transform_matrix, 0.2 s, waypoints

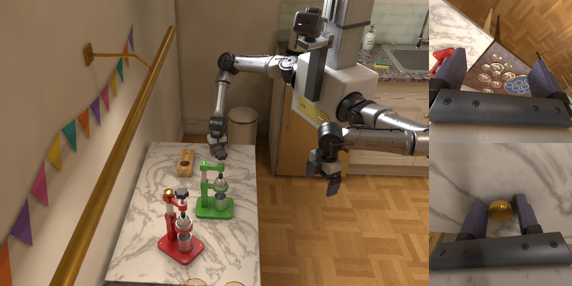R 339 -412 797, 0 0 -100, 99 -16 0, 46. L 375 410 1228, 0 0 -100, 0 100 0, 94. Base. Camera 1107 1126 2057, -36 -74 -57, -90 44 0
right matrix: 0.157 0.988 -0.001 0.339 0.988 -0.157 0.003 -0.412 0.002 -0.001 -1.000 0.797; gripper: 0.046
left matrix: -1.000 -0.001 0.000 0.375 -0.001 1.000 0.000 0.410 0.000 0.000 -1.000 1.228; gripper: 0.094
base: 0.000 0.000 0.000

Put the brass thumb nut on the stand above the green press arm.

right matrix: 0.157 0.988 0.001 0.339 0.988 -0.157 0.002 -0.412 0.002 0.000 -1.000 0.798; gripper: 0.006
left matrix: -1.000 -0.001 0.000 0.376 -0.001 1.000 0.000 0.410 0.000 0.000 -1.000 1.227
